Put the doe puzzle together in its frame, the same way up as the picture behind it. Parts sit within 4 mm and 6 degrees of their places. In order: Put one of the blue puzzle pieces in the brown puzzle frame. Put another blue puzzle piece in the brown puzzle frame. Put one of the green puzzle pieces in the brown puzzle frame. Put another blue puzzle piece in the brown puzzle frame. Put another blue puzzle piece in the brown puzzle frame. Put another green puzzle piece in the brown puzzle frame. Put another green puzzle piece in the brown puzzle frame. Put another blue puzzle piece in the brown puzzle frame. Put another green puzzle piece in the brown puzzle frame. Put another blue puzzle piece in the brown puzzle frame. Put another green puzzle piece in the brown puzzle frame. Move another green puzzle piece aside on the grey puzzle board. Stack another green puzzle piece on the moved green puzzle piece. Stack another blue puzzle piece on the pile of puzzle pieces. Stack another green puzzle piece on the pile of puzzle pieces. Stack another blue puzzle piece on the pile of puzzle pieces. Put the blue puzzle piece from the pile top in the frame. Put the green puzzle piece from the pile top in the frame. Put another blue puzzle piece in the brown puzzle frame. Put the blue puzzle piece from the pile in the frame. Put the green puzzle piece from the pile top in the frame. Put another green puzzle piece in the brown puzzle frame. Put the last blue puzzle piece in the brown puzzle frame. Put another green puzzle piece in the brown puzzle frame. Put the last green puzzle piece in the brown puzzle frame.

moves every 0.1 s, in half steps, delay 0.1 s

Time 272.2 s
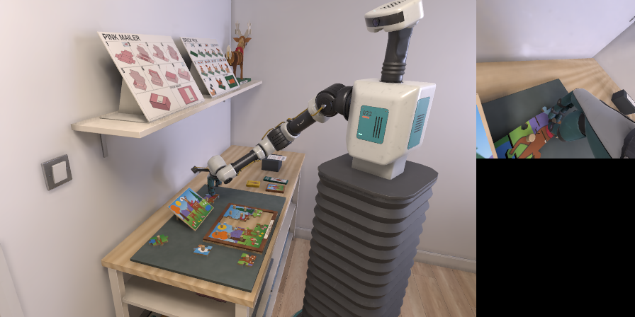C521 R473676590500600499482500598004t515537624i524555626m506557625r490541559l479540554e553597572

hold
R503492501
R500474496
R503454490
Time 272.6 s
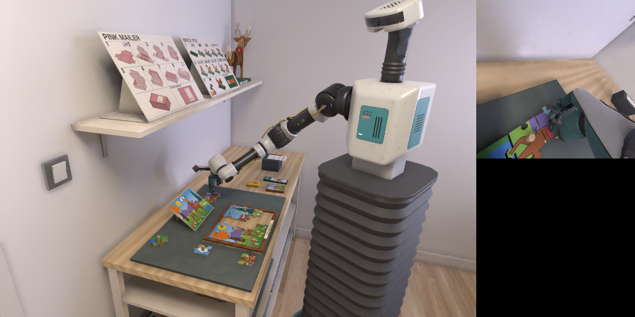C521 R473676592500600499482501598004t515537624i524555626m506557625r490541559l479540554e554595574

R515442467502498499500
R527446436502494499500
R535464412500486500500
R538482401500478500500
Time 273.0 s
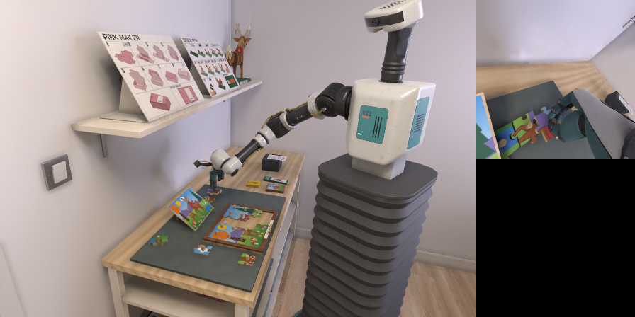C521 R476666585499600501479499598004t515538624i524555626m506557625r490541559l479540554e553584582

R537494394499466498500
R535498393499456498500
R535498395499444498500
R536498397500434500500
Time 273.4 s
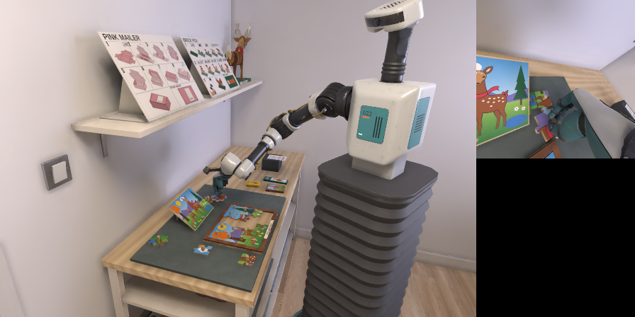C521 R484666564500600500456500590004t515538624i524555626m506557625r490541559l479540554e557586583

R539498398500424500500
R542500401498418501500
R543498409498414501500
R544498417500412500500
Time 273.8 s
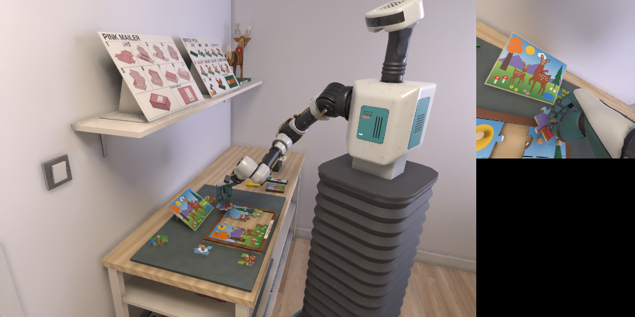C521 R490666547500600500421500561004t515537624i524555626m506557625r490541559l479540554e568592583

R545500426499412498500
R547500431499414498500
R545504438499426498500
R542510448498442501500
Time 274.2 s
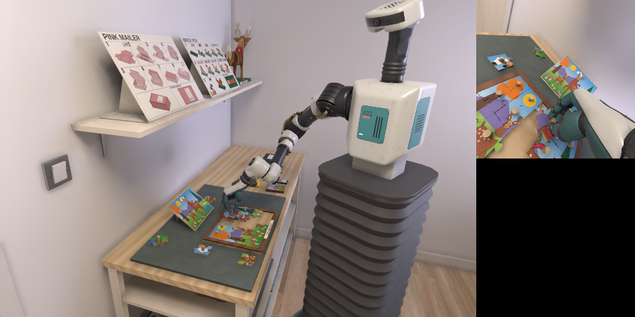C521 R500666531500600501400500499004t515538624i524555626m506557625r490541559l479540554e573587588

R530522465498466501500
R515530484
R504526492499498498500
R500514496
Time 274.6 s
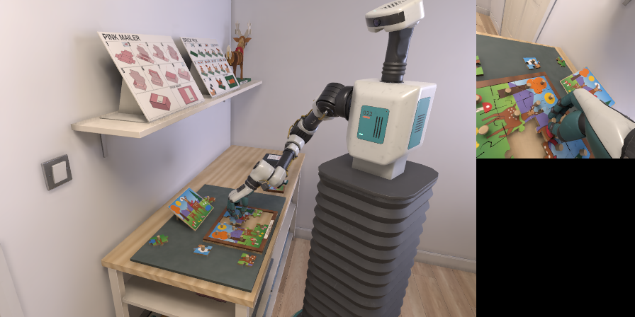C521 R506670525499600500402499479004t515538624i524555626m506557625r490541559l479540554e580593586

R499504498
hold
hold
hold
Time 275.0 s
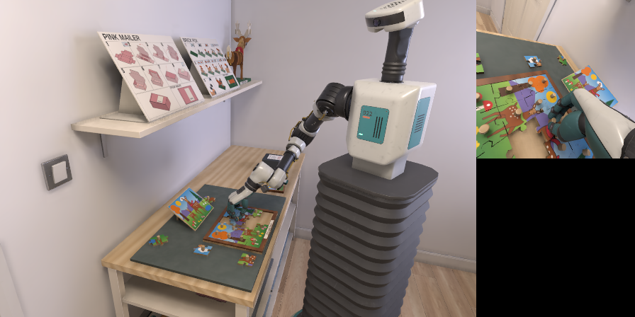C521 R505672525500600500402500479004t515538624i524555626m506557625r490541559l479540554e582595584

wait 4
R499498496
R498500494
hold
hold
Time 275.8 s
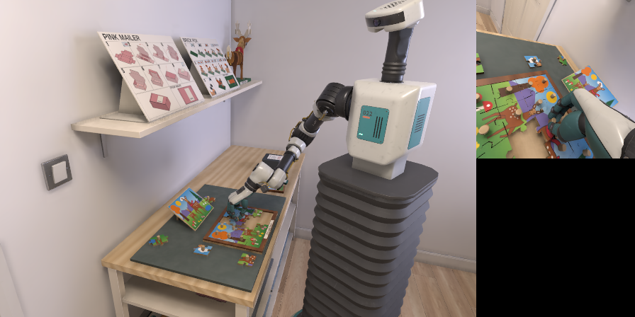C521 R505672525500600500402500479004t515538624i524555626m506557625r490541559l479540554e582595584

hold
R501498497499498503500
R504498499498496507500
R506500500499496509500
R506504498
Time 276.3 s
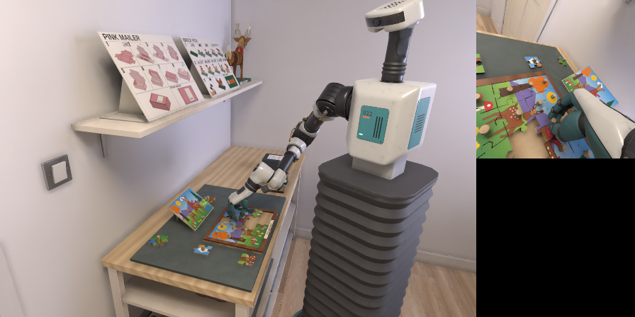C521 R505672525498600499403498478004t515538624i524555626m506557625r490541559l479540554e583595584

R501506497
hold
R499500496
hold
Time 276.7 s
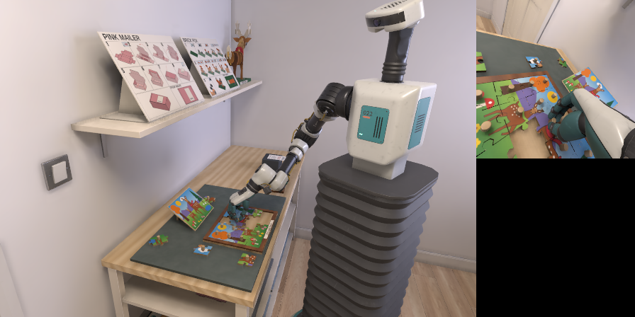C521 R506673525496600499403495477004t515537624i524555626m506557625r490541559l479540554e585597584

hold
R504498499
R502500499
R500500500
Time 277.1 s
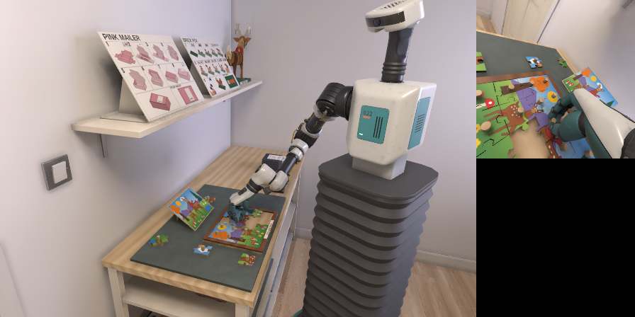C521 R506673525496600499403495477004t515538624i524555626m506557625r490541559l479540554e585597584

R497498497
R496498495
R500498494
hold
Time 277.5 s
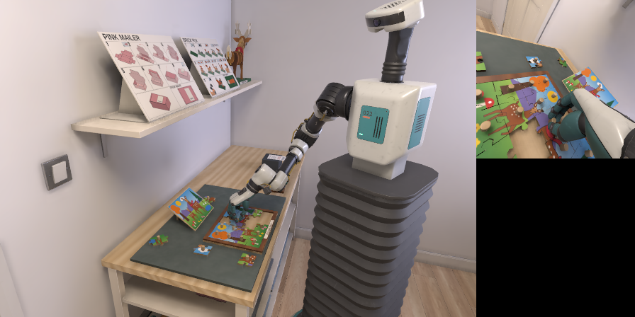C521 R506673525496600499403495477004t515538624i524555626m506557625r490541559l479540554e585597583

R503498497500498500500
R499502498500496500500
R497504499
R497504497
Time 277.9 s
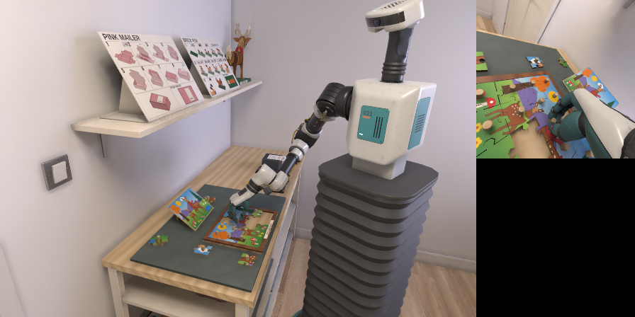C521 R506674525496600499403495476004t515538624i524555626m506557625r490541559l479540554e586597583

R499502496
hold
R499500498
hold
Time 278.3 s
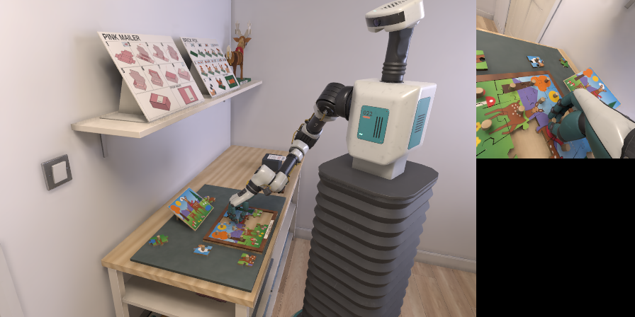C521 R506675525496600499403495475004t515538624i524555626m506557625r490541559l479540554e586598583

hold
Rt500503499i500499499m500499499
Rt500501500i500500501m500500501
Rt500498500i500502500m500502500
Rt500496500i500504500m500504500
Rt500492499i501510499m500508499r500500502l500500501
Rt500492500i500509500m500508500l500498503
Rt500495500i500505500m500503500l501498503
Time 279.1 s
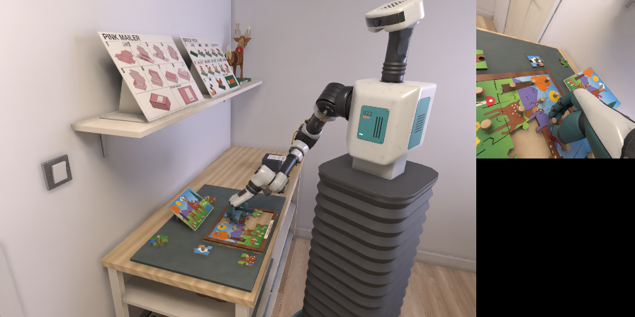C521 R506675525496600499403495475012t515533624i524560626m506562625r490541560l478540554e586598583

Rr500500502l501499503
R499486498r500500502
R498466501r500500502l500500502
R487456516500512500500r500500502
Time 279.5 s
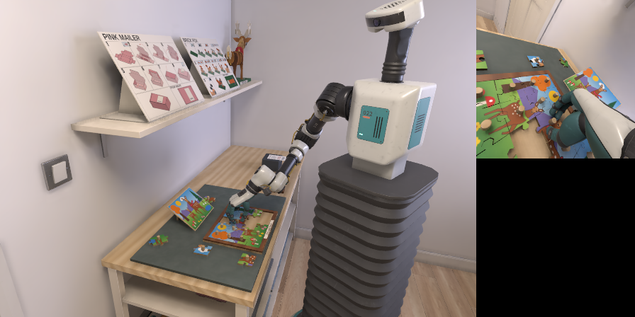C521 R506674525496600499403495475022t515528624i524565626m506565625r490541563l479539557e585597583

R469466544500534500500r500500502l500500502
R454482564502560499500r500500502
R447492575501576497500
R443496577499586498500
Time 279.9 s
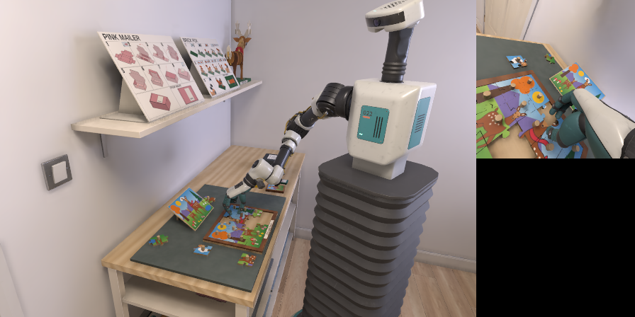C521 R500668533496600500400496496022t515528624i524565626m506565625r490541565l479539559e575587589

R443498581499590498500
R443498581501590497500
R445496580500588496500
R444498579499590496500
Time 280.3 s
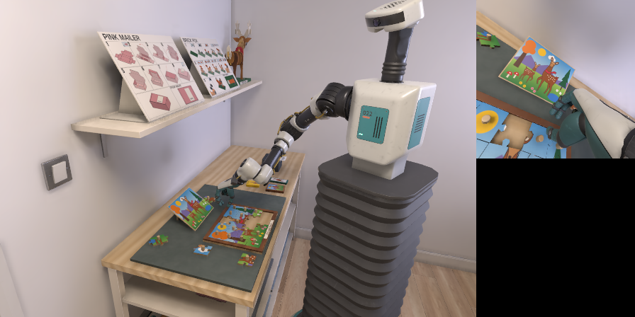C521 R491668547497600500411497546022t515528624i524565626m506565625r490541566l479539560e568589585

R445498580499590498500
R445498580499590498500
R445498580500590500500
R449498575500582500500
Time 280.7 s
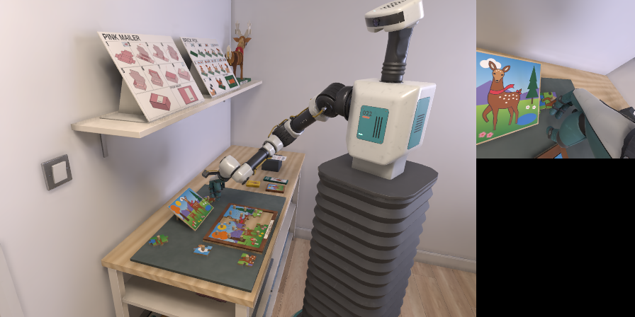C521 R478668565499600500460500592022t515528624i524565626m506565625r490541566l479539560e558594577

R454502566500568500500
R469510548499544498500
R484522525
R496522508500506500500
